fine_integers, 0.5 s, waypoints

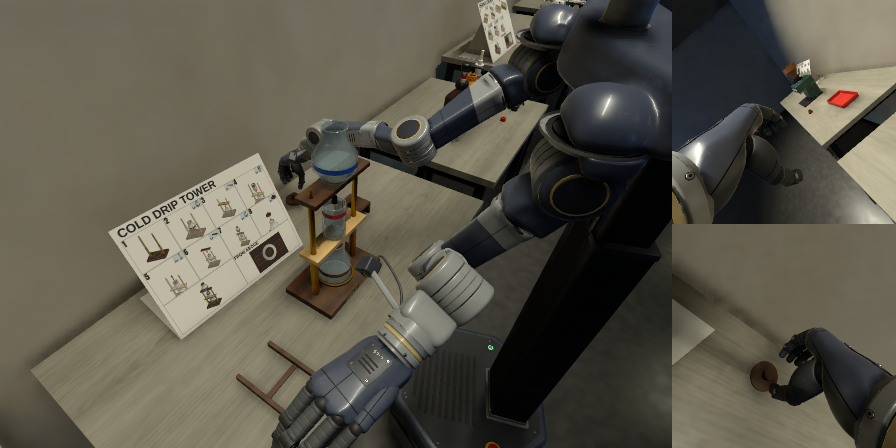R 694 -239 64, -1 0 -100, 94 -33 -1, 44, tips 15 17 124, 21 76 126, 4 77 126, -12 77 122, -28 79 109. L 353 556 313, 29 38 -88, -51 -72 -48, 74, tips 15 -2 124, 21 -91 126, 4 -92 125, -12 -92 122, -28 -93 107. Base. Camera 279 718 794, 20 -72 -66, -96 -27 0
69396,-23946,6387,-25645,-18113,95,4437,1500,1717,12434,2123,7640,12560,366,7668,12571,-1242,7689,12163,-2790,7918,10877,35281,55597,31344,-25331,8109,-2333,7421,1535,-222,12419,2127,-9137,12559,418,-9150,12513,-1241,-9176,12181,-2792,-9330,10744,0,0,0

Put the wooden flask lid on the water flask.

69650,-24054,1081,-25720,-18047,-38,4359,1478,1771,12463,2120,7656,12561,369,7683,12575,-1247,7734,12159,-2789,7921,10875,35232,55552,31385,-25333,8103,-2332,7412,1537,-242,12422,2129,-9183,12521,422,-9152,12509,-1245,-9200,12182,-2789,-9398,10710,-8,8,-1
